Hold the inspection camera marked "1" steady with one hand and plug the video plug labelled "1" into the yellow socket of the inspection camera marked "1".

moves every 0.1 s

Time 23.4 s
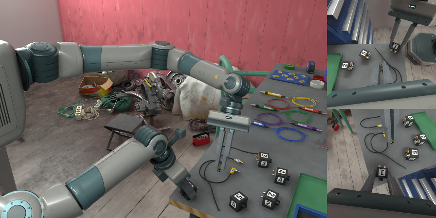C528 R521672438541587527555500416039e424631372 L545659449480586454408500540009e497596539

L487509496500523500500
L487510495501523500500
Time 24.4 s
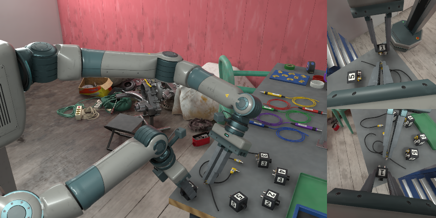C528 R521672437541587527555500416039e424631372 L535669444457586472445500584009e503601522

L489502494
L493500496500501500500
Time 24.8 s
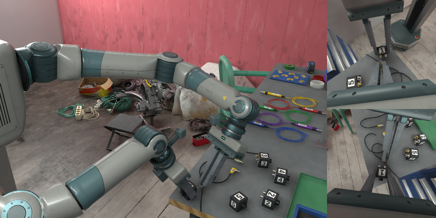C528 R521672438541587527555500416039e424631372 L533669442457586473447500585009e503601521

hold
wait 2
L497498499
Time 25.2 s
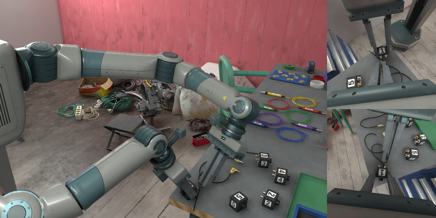C528 R521672438541587527555500416039e424631372 L533669442457586473447500585009e503601521

L496498498500499500500
L494498497
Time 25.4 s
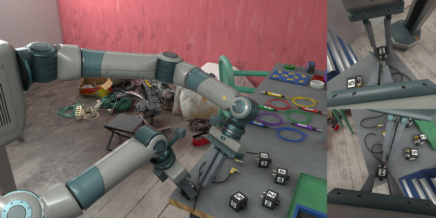C528 R521672438541587527555500416039e424631372 L532669442457586473447500585009e503601522

L493499496
L492499496
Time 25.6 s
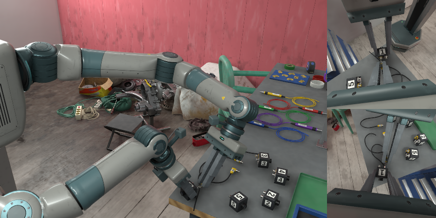C528 R521672438541587527555500416039e424631372 L531669441457586473447500585009e503601522

L492499496
L492498496
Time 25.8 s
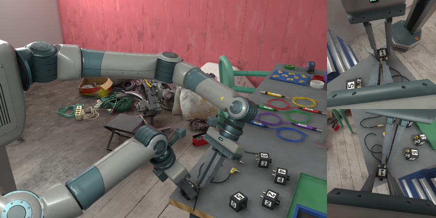C528 R521672438541587527555500416039e424631372 L530669441457586473447500585009e503601522

R500498501 L492498496
R501498501 L491498495
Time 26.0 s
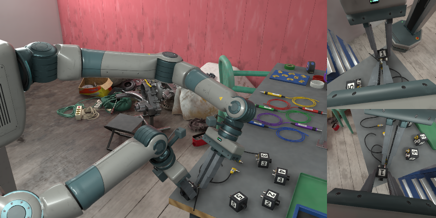C528 R521672437541587527555500416039e424631372 L530669440458586473446500584009e502601523

R502498502 L490498494
R503499503 L490498494
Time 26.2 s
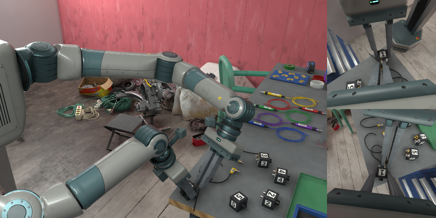C528 R521672437541587527554500416039e424630372 L529669440458587473446500584009e502601523

R504499503 L489498494
hold
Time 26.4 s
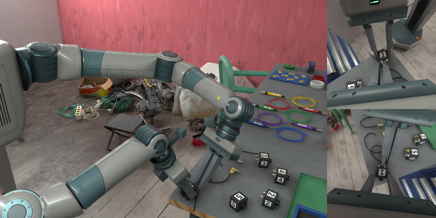C528 R521672437541587527554500416039e424630372 L529669440459587473446500584009e502601523

hold
hold
R505499504 L488498494
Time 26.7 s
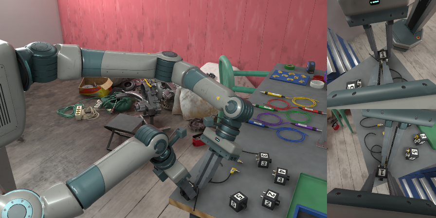C528 R521672437541587527554500416039e424630372 L529669440460588473445500584009e502601523

L488498493
hold
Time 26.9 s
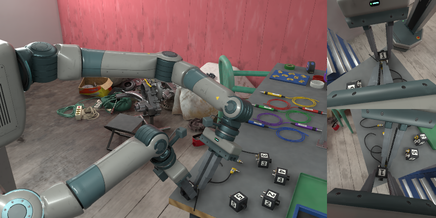C528 R521672437541587527554500416039e424630372 L528669439460588473446500584009e502601523

L490498494
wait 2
R502499502 L493498497
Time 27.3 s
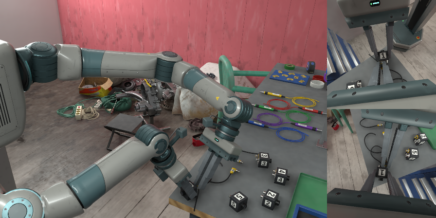C528 R521672437541588526554500416039e424630372 L528669439460588473446500584009e502601523

R500499501 L496498499
R499499500 L498498500
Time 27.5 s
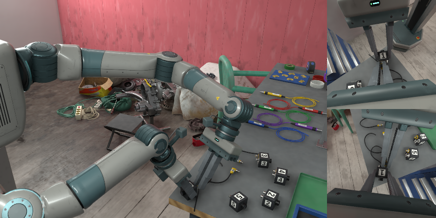C528 R521672437541587527554500416039e424630372 L528669439459587473446500584009e502601523

R498499499 L499499500
R497499499 L500499501
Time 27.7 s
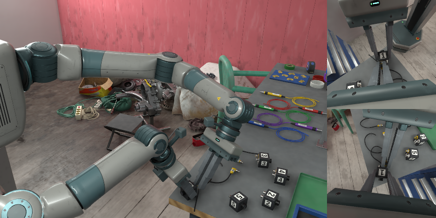C528 R521672437541587527554500416039e424630372 L528669439458586473446500584009e502601523

R497499499
hold
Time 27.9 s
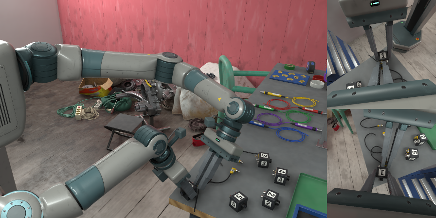C528 R521672437541587527555500416039e424630371 L528669439457586473447500585009e502601522

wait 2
L499498500
R498499500 L499498500500500500510
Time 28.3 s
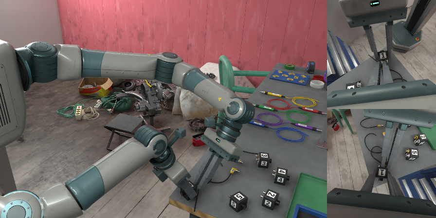C528 R521672437542587527555500416039e424631371 L528669439457586473447500585009e502602522

L499498500500500500507
R499498500
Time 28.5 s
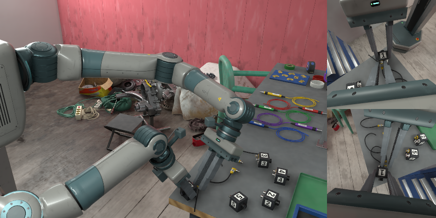C528 R521672437541587527555500416039e424631371 L528669439457586473446500584016e502602522

L498499500
L499498500
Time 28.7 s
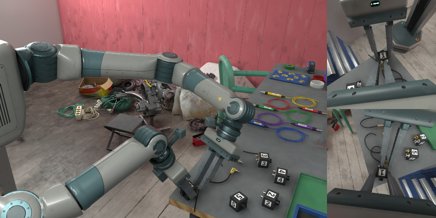C528 R521672437541587527555500416039e424631371 L528669439457586473446500584016e502602522

L501492502
R498498500500500499515 L505485504
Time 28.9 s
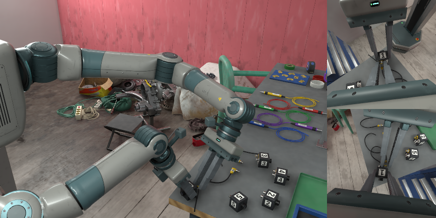C528 R521672437541587527555500416039e424630372 L529669439457586473447500585016e502601522

L510474507500500499503
R498499500 L514465509500500499517
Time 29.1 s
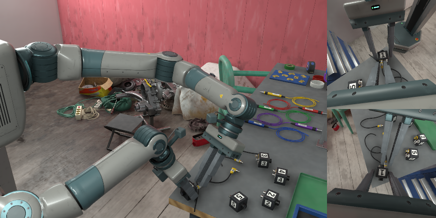C528 R521672437542587527555500416054e424631371 L530666440457586473446500584019e503600523

L516455511
R499498499 L517449512500500500511
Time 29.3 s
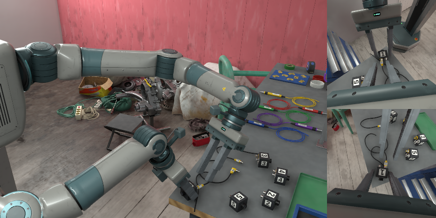C528 R521672438542587527555500416054e424631371 L533659442457586473446500584033e503598523

R497489498 L516448511
R494477496 L513452510
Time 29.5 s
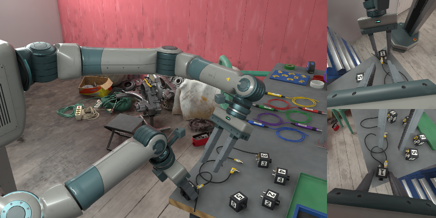C528 R521672437542587527555500416054e424630371 L536651444457586472446500584044e503594522

R489462494 L510460507
R485452491e503484487 L507468505
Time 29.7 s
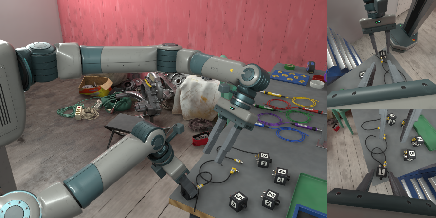C528 R519667437542587527555500416054e424629369 L538644445457586472446500584044e504592522

R482447488 L504480503
R480448487 L501489502
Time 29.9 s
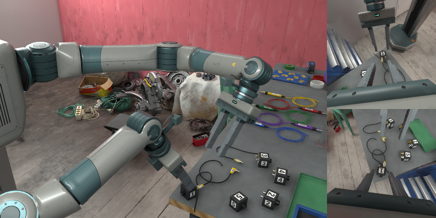C528 R517658435542586527554499416054e424626366 L539640446457586472446500584044e504590521

R482457489
R486466491
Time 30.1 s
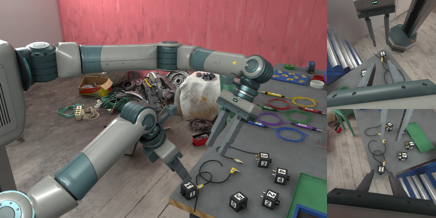C528 R514651433542586527554499416054e425623363 L539639446457586473447500584044e504590521

R490479495 L499498500
hold
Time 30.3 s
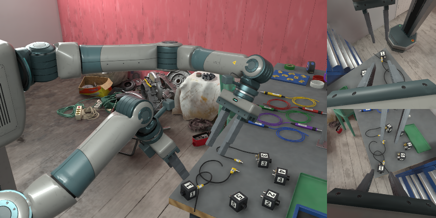C528 R512647432542586527554500416054e425621362 L539639446457586473446500584044e504590521

hold
hold
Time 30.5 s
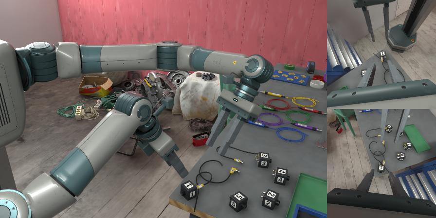C528 R512646432542587527555500416054e425621361 L539639446457586473446500584044e504590521

hold
hold
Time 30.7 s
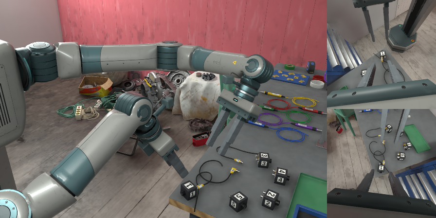C528 R512646432542587527555500416054e425621361 L539639446457586473446500584044e504590521

hold
hold
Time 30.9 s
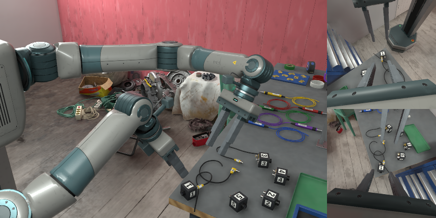C528 R512646432542587527555500416054e425621361 L539639446457586473447500584044e504590521

hold
hold
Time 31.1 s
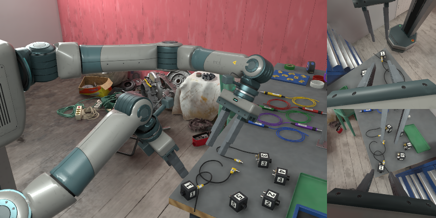C528 R512646432542587527555500416054e425621361 L539639446457586473447500584044e504590521

hold
hold
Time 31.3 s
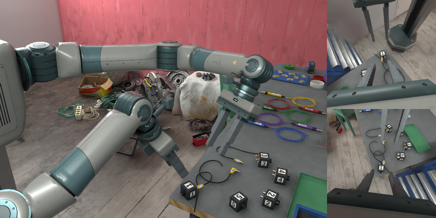C528 R512646432542587527555500416054e425621361 L539639446457586473447500584044e504590521

done
